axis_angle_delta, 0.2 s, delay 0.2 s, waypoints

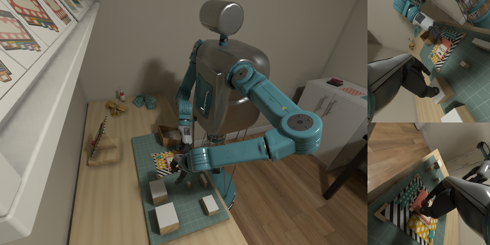R 284 157 865, 31 1 -95, -5 100 0, 12, tips 15 26 124, 15 62 126, 6 44 67. L 374 359 944, 35 2 -94, -4 100 0, 26, tips 15 -18 125, 15 -75 125, 7 -43 74. Base. Camera 491 807 1550, -25 -77 -59, -96 29 3

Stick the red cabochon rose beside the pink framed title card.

right position: 0.0 0.0 -1.8; rotation: 0.90 -0.36 -0.24 0.4; gripper: 0.0; thumb: 0.0 0.7 -0.2; index: 0.1 -0.6 -0.2; middle: 0.0 0.0 0.0
left position: 0.0 0.1 -0.1; rotation: 0.99 0.05 -0.11 0.5; thumb: 0.0 -0.1 0.0; index: 0.0 0.0 0.0; middle: 0.0 0.0 0.0
base: 0.1 0.0 0.0
